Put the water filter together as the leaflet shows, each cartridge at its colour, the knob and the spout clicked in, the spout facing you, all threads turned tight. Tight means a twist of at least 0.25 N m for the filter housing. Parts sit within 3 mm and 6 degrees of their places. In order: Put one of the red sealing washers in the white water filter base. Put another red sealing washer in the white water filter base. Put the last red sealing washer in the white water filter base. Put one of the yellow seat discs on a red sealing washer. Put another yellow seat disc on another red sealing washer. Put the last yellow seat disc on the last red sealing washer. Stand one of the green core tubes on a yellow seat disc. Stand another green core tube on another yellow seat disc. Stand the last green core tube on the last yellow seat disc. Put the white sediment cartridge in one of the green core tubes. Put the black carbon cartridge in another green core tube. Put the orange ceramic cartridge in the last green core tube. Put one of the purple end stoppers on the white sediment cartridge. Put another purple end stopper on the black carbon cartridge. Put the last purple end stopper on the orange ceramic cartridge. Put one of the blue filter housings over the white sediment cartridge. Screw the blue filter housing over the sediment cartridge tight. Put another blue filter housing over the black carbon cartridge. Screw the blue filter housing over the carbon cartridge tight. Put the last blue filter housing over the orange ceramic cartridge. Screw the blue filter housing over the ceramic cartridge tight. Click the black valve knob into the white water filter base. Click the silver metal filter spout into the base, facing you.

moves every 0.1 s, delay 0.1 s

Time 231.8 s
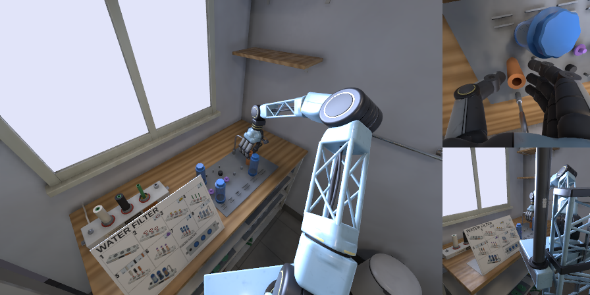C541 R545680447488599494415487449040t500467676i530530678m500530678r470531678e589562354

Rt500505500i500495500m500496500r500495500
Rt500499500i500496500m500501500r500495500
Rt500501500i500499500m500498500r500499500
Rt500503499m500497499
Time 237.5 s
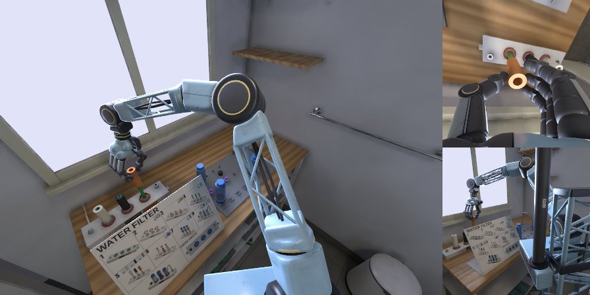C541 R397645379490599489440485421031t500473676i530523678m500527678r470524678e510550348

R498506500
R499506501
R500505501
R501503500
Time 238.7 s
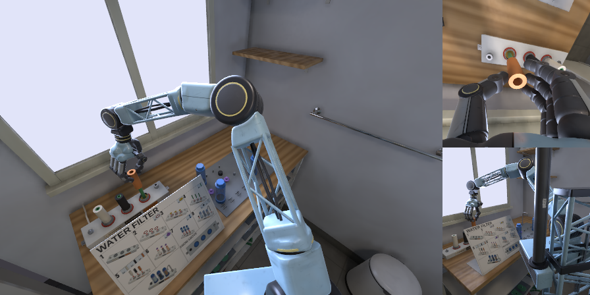C541 R396648379490599489440485421031t500473676i530523678m500527678r470524678e509551349

R501514500
R501525500e498509508
R501531500e497512509
R501534500e496512509
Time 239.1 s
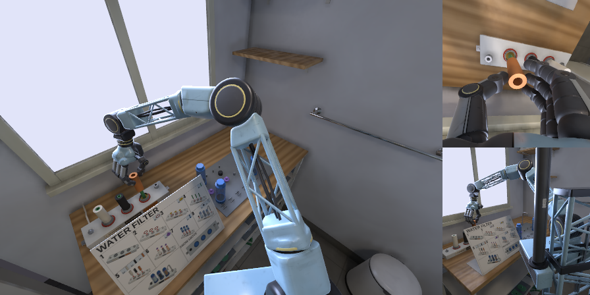C541 R397655379490599488440485421031t500473676i530523678m500527678r470524678e508553351

R501534499e496512508
R500529499e496510507
R501524500e496509506
R500515500e497506504
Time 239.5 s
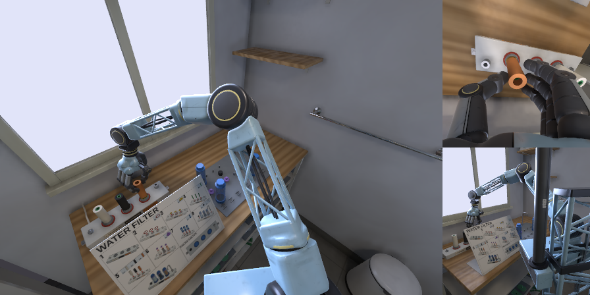C541 R397669379490599488440485421031t500473676i530523678m500527678r470524678e506559355

R501508499e498503502
R500503499e499501501
R500501500
hold
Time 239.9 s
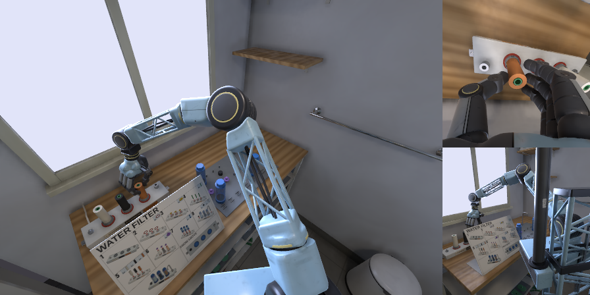C541 R397672379490599488440485421031t500473676i530523678m500527678r470524678e506560356

hold
Rt500502500m500496499
Rt500501500m500499500
Rt500499500m500501500
Ri500501500r500501500
Rt500499500i500502500m500501500r500502500
Rt500498500m500501500
Rt500497500i500504500m500503500r500504500
Rt500493500i500508500m500506500r500508500
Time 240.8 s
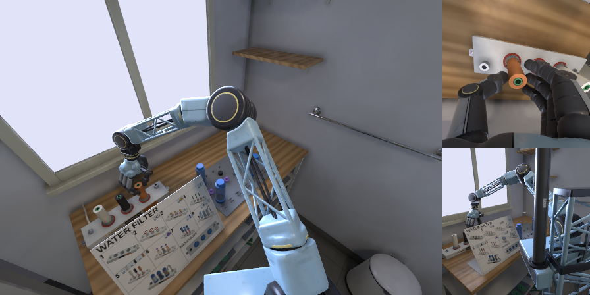C541 R397672379490599489440485421034t500471676i530525678m500529678r470525678e506560356

Ri500508500
Rm500503500
Ri500503500r500503500
hold
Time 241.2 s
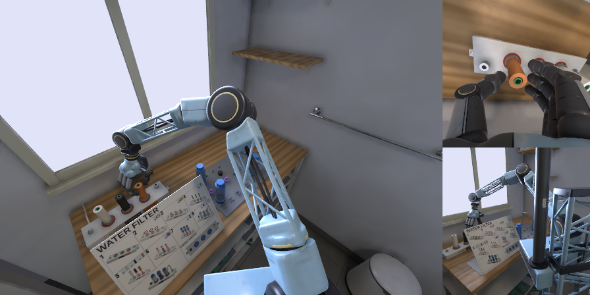C541 R397672379490599489440485421045t500466676i530532678m500534679r470532678e506560356

R500499500
R500495500
R500489500
R501480500
R501474500
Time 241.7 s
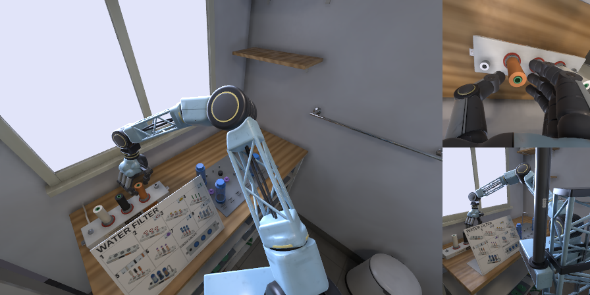C541 R397670379490599489440485421046t500465676i530533678m500534679r470534678e506559355

R500476499
R500484500
R500493500
hold
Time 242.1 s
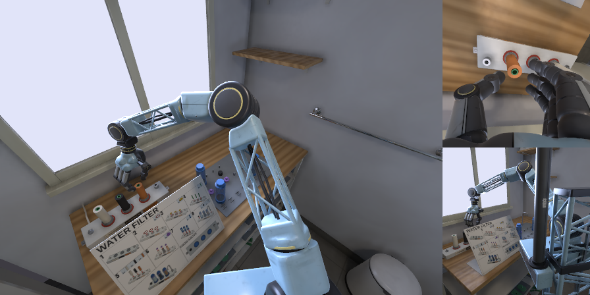C541 R397661379490599489440485421046t500465676i530533678m500534679r470534678e507555353

hold
hold
R507496502t500504500i500497500m500496500r500497500
R514492504t500505500i500495500m500494500r500495500
R527487508501500499500t500505500
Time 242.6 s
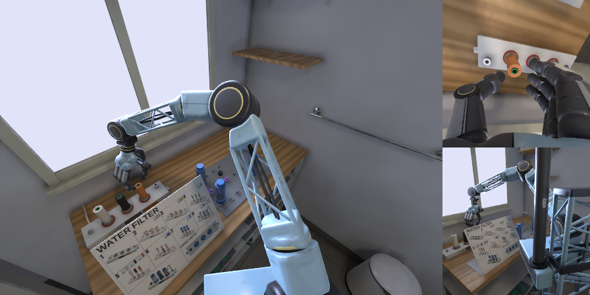C541 R397660379490599489440485421045t500465676i530533678m500533679r470533678e508555352

R537483511t500501500i500500501m500499500r500499500
R548479515t500504499i500499500m500498499r500499500e540481494
R556478517t500502500i500498500m500498500r500499500
R560481518500500499500i500498500r500499500
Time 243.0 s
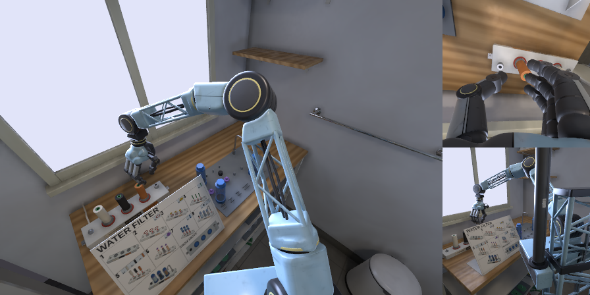C541 R414653384490599490440486421035t500470676i530530678m500529678r470530678e524546349

R560483518t500503499i500497499m500497499r500498499
R561487518500500499500t500499500i500499500m500499500r500498500
R563491519500500499500t500499500
R563496519m500501500
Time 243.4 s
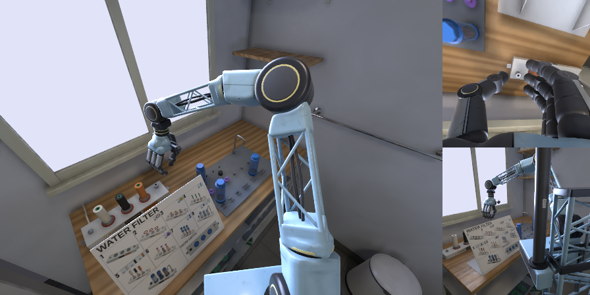C541 R439646391491599491440487421031t500472675i530527678m500526678r470528678e542538343

R562500519500500498500e537492490
R561505519e535495492
R561509519501500499500e533497493
R560515518501500499500
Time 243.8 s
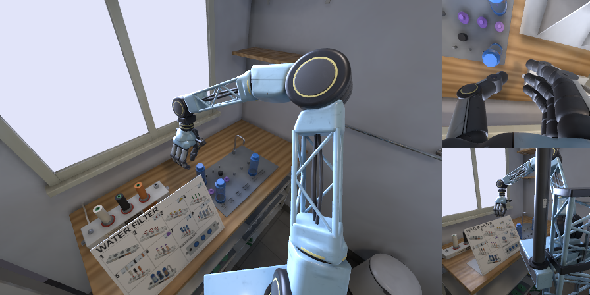C541 R464647398492599491440488421033t500471676i530527678m500527678r470527678e556536339

R559520518
R557526517
R555531517500500498500
R551534515
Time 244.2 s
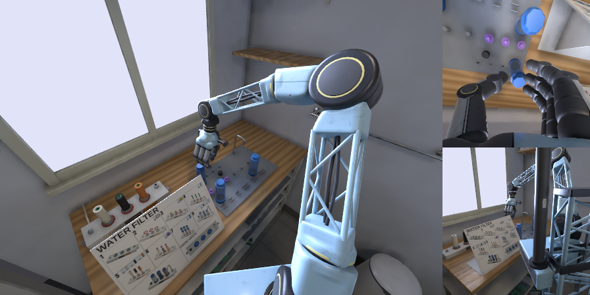C541 R485655404492599492440489421033t500471676i530527678m500527678r470527678e566536338

R544537513501500499500
R535540510
R525542507
R513540504
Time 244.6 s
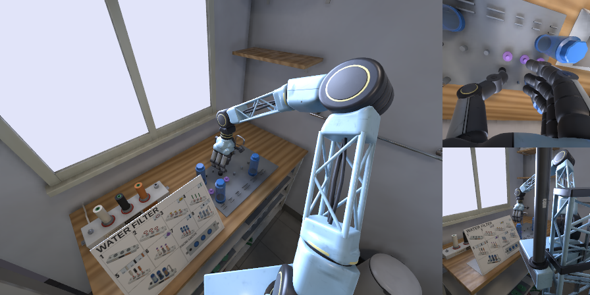C541 R504669410493599492440490421033t500471676i530527678m500527678r470527678e574542341

R506534502
R501524500e500511512
R500516500e500508508
R499507500e500504504
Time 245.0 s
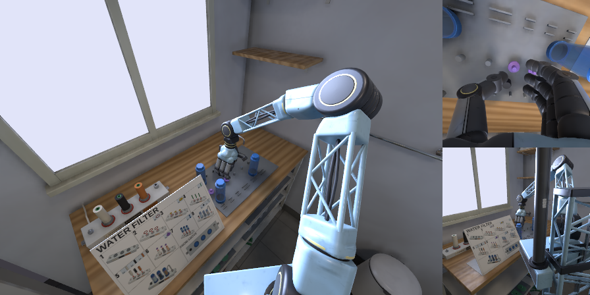C541 R508684411494599492440490421033t500471676i530527678m500527678r470527678e576548347

hold
hold
R501500500
hold
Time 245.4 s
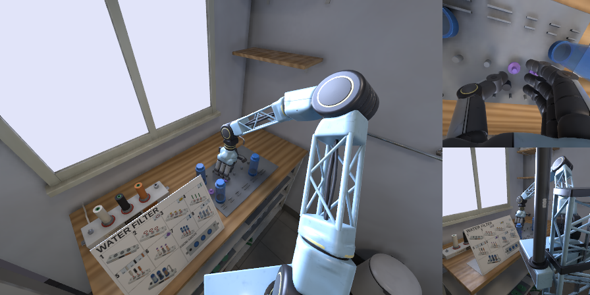C541 R507686411494600492440490421033t500471676i530527678m500527678r470527678e576549348

hold
R500505500
R499512500
R499519500
R500521500
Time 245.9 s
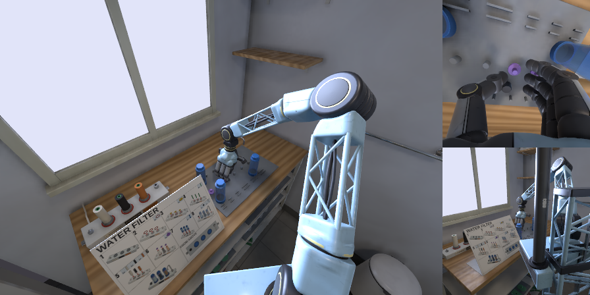C541 R507689411494600492440490421033t500471676i530527678m500527678r470527678e575550350

R500517500
R500511500
hold
hold
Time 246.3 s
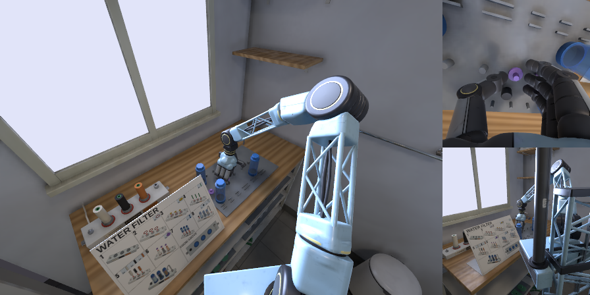C541 R507695411494600492440490421033t500471676i530527678m500527678r470527678e575553353

hold
Rt500503500i500496500m500497500r500497500
R500500500t500504500i500495500m500496500r500495500
Rt500504500i500495500m500496500
Rt500504500i500495500m500496500r500495500
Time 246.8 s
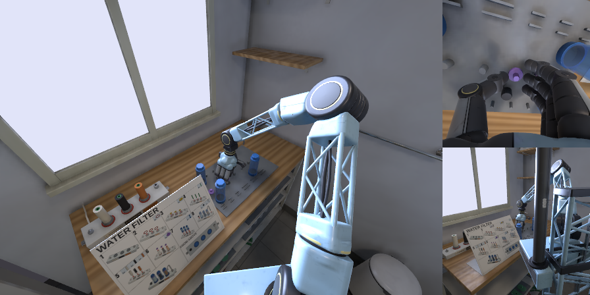C541 R507695411494600492440490421028t500473676i530524678m500524678r470524678e575553353

Rt500504500i500495500m500496500r500495500
Rt500504500i500495500m500496500r500495500
Rt500504500i500495500m500496500r500495500
Rt500504500i500495500m500496500r500495500
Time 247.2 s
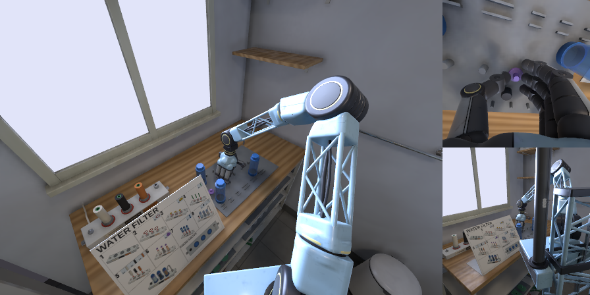C541 R507695411494600492440490421018t500478676i530518678m500520678r470518678e575553353

Rt500504500i500495500m500496500r500495500
Rt500504500m500496500
Rt500504500m500501500
Rt500504500
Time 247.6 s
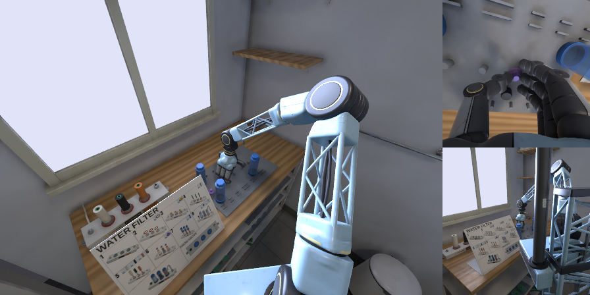C541 R507695411494600493440490421012t500482676i530513678m500518678r470513678e575553353

Rt500501500i500499500m500498500
Rt500502499i500498499m500496499r500498499
R500499499
R500497500t500504498i500497499m500496499r500498499
R500490500
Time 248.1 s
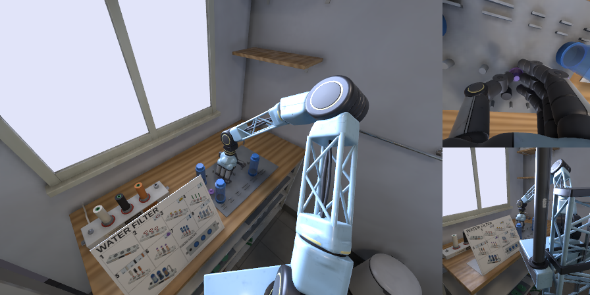C541 R507695411494600493440490421011t500483675i530511678m500517678r470512677e575553353

R500481500t500503499r500499500
R500476500
R500478500
R500485500
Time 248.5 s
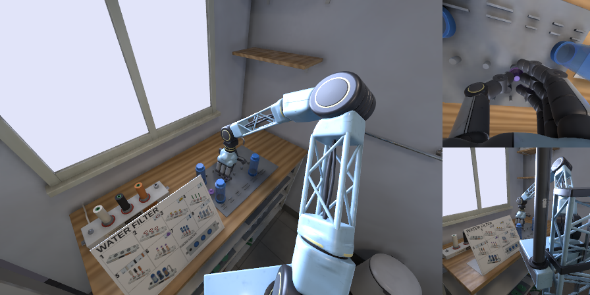C541 R507687411494600493440490421010t500483675i530510677m500517678r470511677e575550350

R500493500
R500498500
hold
hold
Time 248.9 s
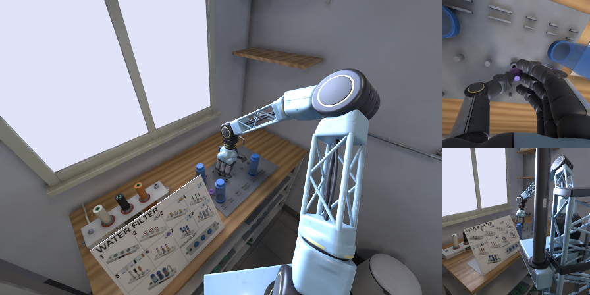C541 R507684411494600492440490421010t500483675i530510677m500517678r470511677e575548348

R500495500
R500489500t500502499
R498479499t500501500
R495470497i500501500
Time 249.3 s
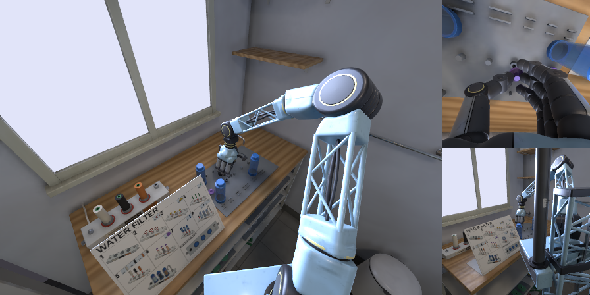C541 R507682411494600493440490421010t500483675i530510677m500517678r470511677e575547347

R486463494500499499500
R477459490500498500500
R465459485500497500500e486485486
R457462480499497500500
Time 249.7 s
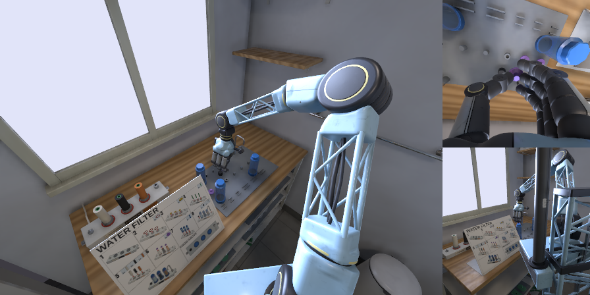C541 R501666408494600493441491420011t500483676i530510677m500517678r470511677e573540341

R450466478499496500500
R446470477499496500500
R445474475500496500500
R444479474500496500500
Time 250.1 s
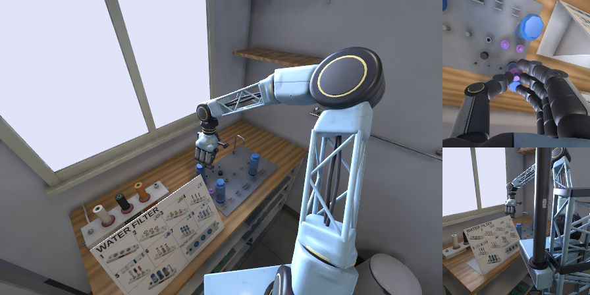C541 R477651398495600492446491416011t500483676i530510677m500517678r470511677e561534336

R442485473499495500500
R440491474499495500500
R440495474500496500500
R440497473500496501500e466508511
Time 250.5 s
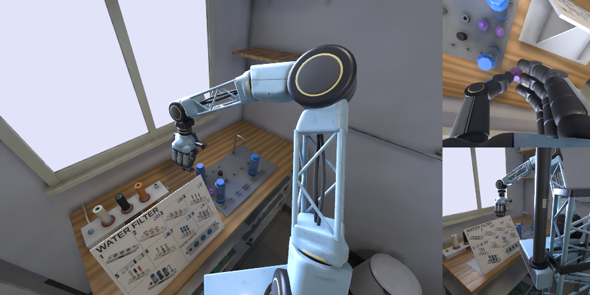C541 R456647389496600491451491413011t500483676i530510677m500517678r470511677e551534338

R440498473500495501500e465510513
R440500473500495501500e462512512
R439501472500496500500
R439501472500496500500
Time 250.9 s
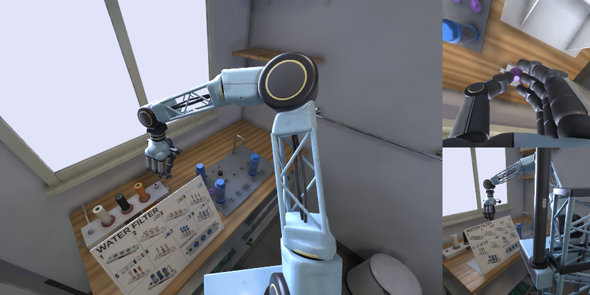C541 R431647378496600491457490410011t500483676i530510677m500517678r470511677e536538342

R440501473500495501500
R441501474500495501500
R440502473500496501500
R440504473500496500500
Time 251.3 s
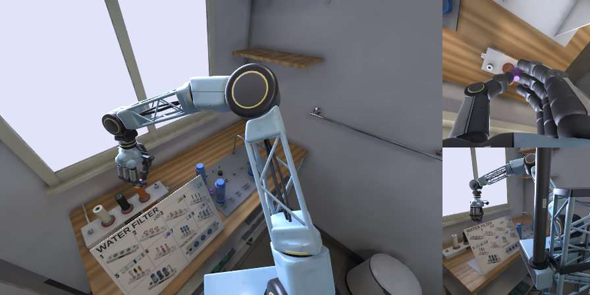C541 R407647368497600491462490408011t500483676i530510677m500517678r470511677e517544345

R440506473500495501500
R441508473500495501500e451526499
R441510473500496501500e450528497
R443513474500496500500e450529494
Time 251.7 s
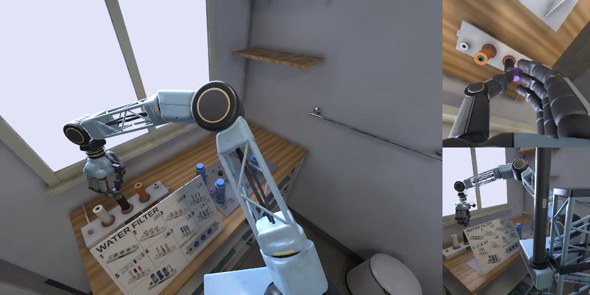C541 R379650356498599490469490405011t500483676i530510677m500517678r470511677e491556345

R451514477501496501500e456526492
R462514482501497501500e465522492
R476511489
R486508494500499501500
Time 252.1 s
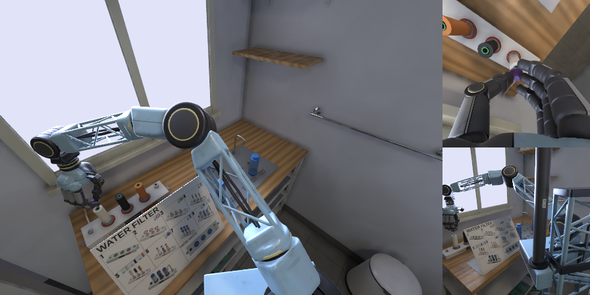C541 R362656348499599490473490404011t500483676i530510677m500517678r470511677e476566342

R495504498
hold
hold
hold
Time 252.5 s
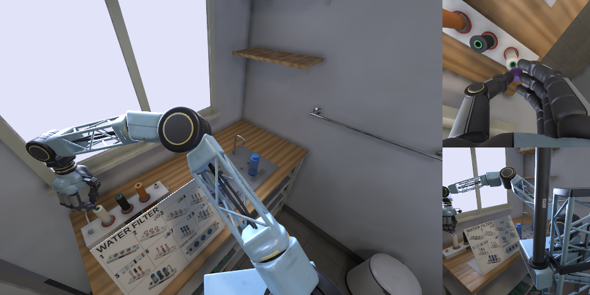C541 R361657348498599490474490404011t500483676i530510677m500517678r470511677e474567342

R507503501501500500500t500503499i500499500
R513506501502500500500t500504499i500498500m500496499r500499500
R513507501
R507506500m500495499
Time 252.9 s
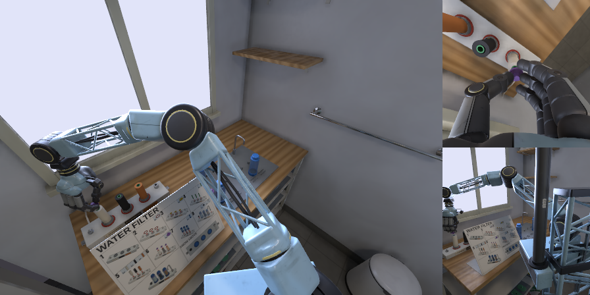C541 R364659348498600492474492404010t500483676i530509677m500517678r470510677e477565343

R500506500t500504498m500494498r500499500
R498506500i500499500r500499500
R498506500
R498507500
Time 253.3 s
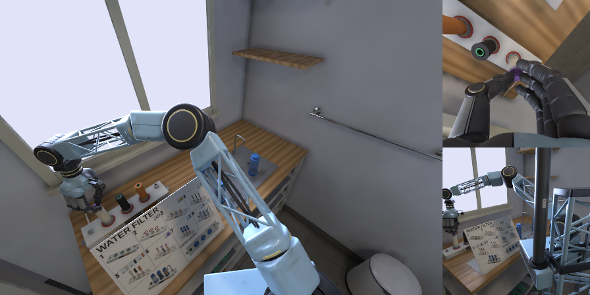C541 R364661348498600492474492404010t500484675i530508677m500517678r470509677e477566343

R499509500t500504499
R501511500
R501513500
R501513500
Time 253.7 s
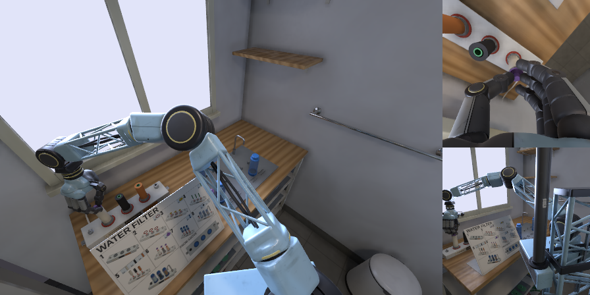C540 R364663348498600492474492404010t500484675i530508677m500517678r470509677e476567343

R501511500
R501507500
R501504500
R501501500
hold
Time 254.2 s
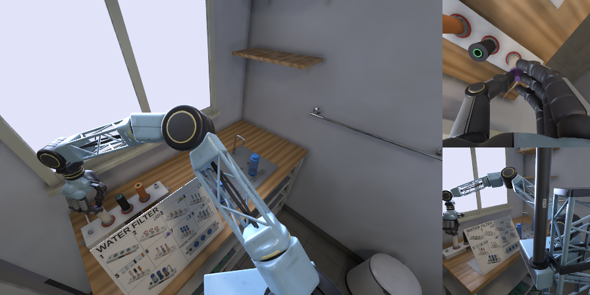C541 R364664348498600492474491404010t500485675i530508677m500517678r470509677e476567343

hold
R500501499
hold
Rm500496499
Rt500501500m500499500
R500500500t500499500m500501500
Ri500501500r500501500
R500499500t500499500i500502500m500501500r500502500
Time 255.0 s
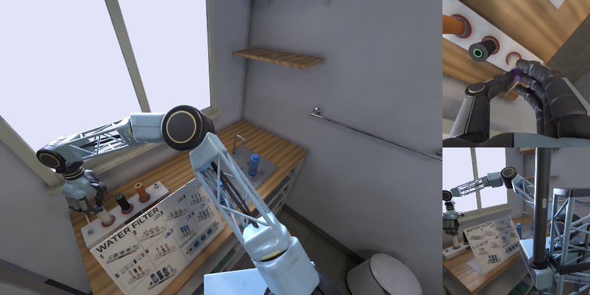C541 R364664348498600492474492404012t500483675i530508677m500518678r470509677e476567343

Rt500499500m500501500
R501498500t500496500i500504500m500503500r500504500
R504495501t500493500i500509501m500506500r500510501
R508491503500501500500t500490500i500515501m500509500r500514501
R519487507500503500500t500490500i500514501m500508500r500513501
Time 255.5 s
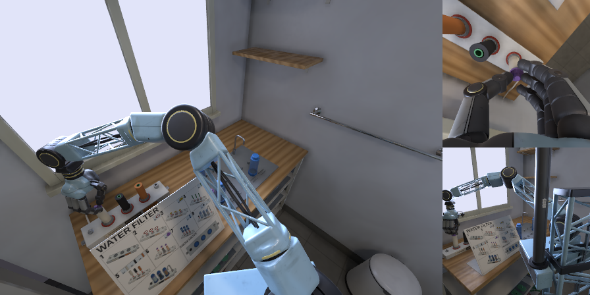C541 R365663348498600492474492404018t500480676i530512677m500521678r470513677e477566343

R531484513500505500500t500493500i500510500
R546483519500507500500m500501499
R556484524500509500500m500499500r500502500e551470507
R562487526500510500500i500501500e555471505
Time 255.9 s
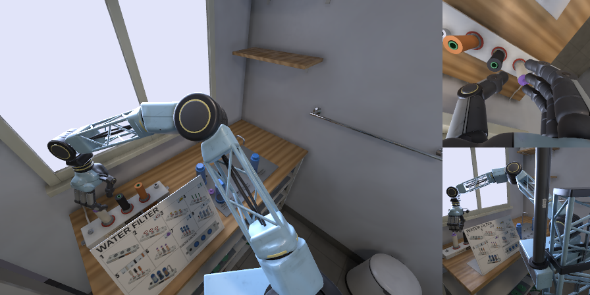C541 R376657353497600492468492406034t500471676i530526678m500528678r470526678e488558344

R564490527499510500500m500499500
R565493526499510500500
R565494526499510499500
R565496527499510499500
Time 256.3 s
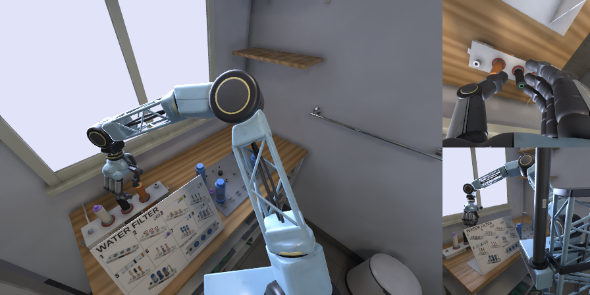C541 R402653363495600493455491411033t500471676i530526678m500527678r470527678e511545344

R565498527500509499500
R565499527500510500500
R565499526500510500500e545485490
R565501527499510500500e542488491
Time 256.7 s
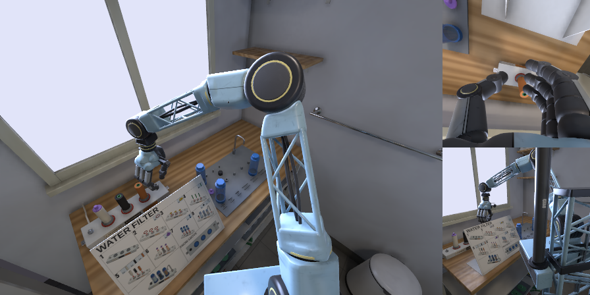C541 R431652375494600493441491420033t500471676i530526678m500527678r470527678e535535339

R565504527499509499500e538490490
R564508527500510499500e534492489
R563511526500510499500
R563517526500510500500
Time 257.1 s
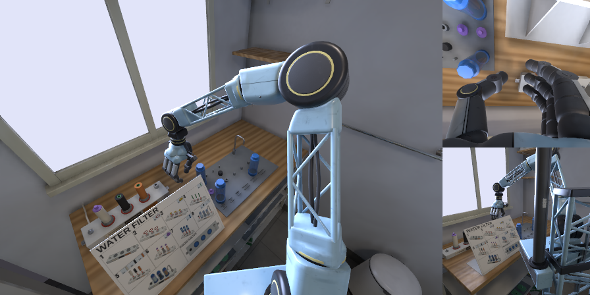C541 R455654384493600494432491427033t500471676i530526678m500527678r470527678e547532335

R561521525500509500500
R558527524500509500500
R555531522500508499500
R546536519500507499500
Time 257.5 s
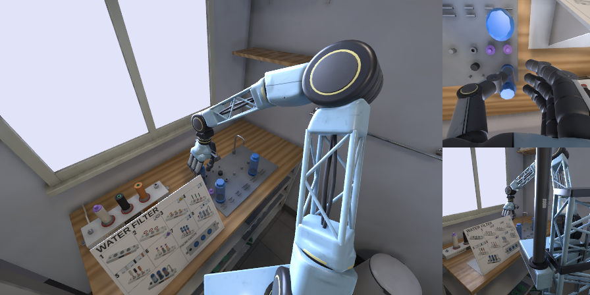C541 R479662393492600494423490437033t500471676i530526678m500527678r470527678e559532334

R536539514500506499500
R522539509
R512535505
R504525502501501500500
